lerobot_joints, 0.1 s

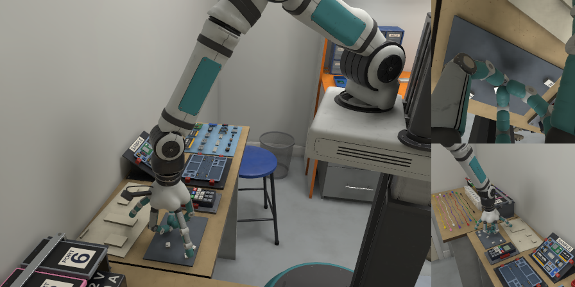R joints -42 49 102 -1 27 149, 460 360 33, 4 2 -100, -27 -96 -3, 9, tips 0 -12 133, 105 -34 136, 8 10 133, -8 10 133, -101 -33 139. Torso joints 749. Base. Camera 86 924 637, 35 -81 -47, -92 -40 0
{"j1.pos": -42.1, "j2.pos": 48.9, "j3.pos": 101.6, "j4.pos": -1.0, "j5.pos": 26.9, "j6.pos": 148.6, "grip.pos": 5, "thumb_x.pos": 0.0, "thumb_y.pos": -11.9, "thumb_z.pos": 133.1, "index_x.pos": 104.8, "index_y.pos": -34.0, "index_z.pos": 135.5, "middle_x.pos": 7.5, "middle_y.pos": 9.8, "middle_z.pos": 133.3, "ring_x.pos": -7.5, "ring_y.pos": 10.2, "ring_z.pos": 133.2, "little_x.pos": -100.5, "little_y.pos": -32.8, "little_z.pos": 138.6, "t1.pos": 748.6, "forward.pos": 0.0, "left.pos": 0.0, "turn_left.pos": 0.0}

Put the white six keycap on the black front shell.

{"j1.pos": -41.4, "j2.pos": 47.0, "j3.pos": 103.5, "j4.pos": -1.4, "j5.pos": 27.1, "j6.pos": 141.9, "grip.pos": 0, "thumb_x.pos": 0.0, "thumb_y.pos": -8.7, "thumb_z.pos": 130.7, "index_x.pos": 101.6, "index_y.pos": -32.9, "index_z.pos": 137.9, "middle_x.pos": 5.3, "middle_y.pos": 6.8, "middle_z.pos": 130.5, "ring_x.pos": -5.5, "ring_y.pos": 8.1, "ring_z.pos": 131.2, "little_x.pos": -101.4, "little_y.pos": -33.4, "little_z.pos": 138.4, "t1.pos": 748.7, "forward.pos": 0.1, "left.pos": 0.0, "turn_left.pos": 0.0}
